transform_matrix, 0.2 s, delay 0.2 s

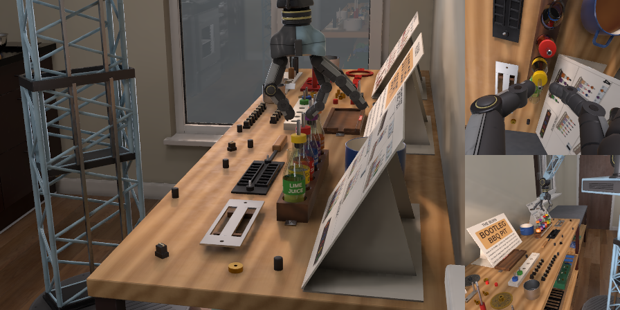R 834 139 211, 3 2 -100, 60 80 3, 21, tips 0 -23 175, 30 124 157, 0 21 178, -30 124 157. Base. Camera 1930 -724 546, -81 51 -30, 54 84 -3
matrix: -0.802 0.597 0.031 0.834 0.598 0.802 0.020 0.139 -0.013 0.034 -0.999 0.211; gripper: 0.021; thumb: 0.000 -0.023 0.175; index: 0.030 0.124 0.157; middle: 0.000 0.021 0.178; ring: -0.030 0.124 0.157
base: 0.000 0.000 0.000

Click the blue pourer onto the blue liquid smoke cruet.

matrix: -0.806 0.591 0.030 0.774 0.592 0.806 0.028 0.219 -0.008 0.040 -0.999 0.237; thumb: 0.000 -0.024 0.176; index: 0.030 0.124 0.158; middle: 0.000 0.021 0.177
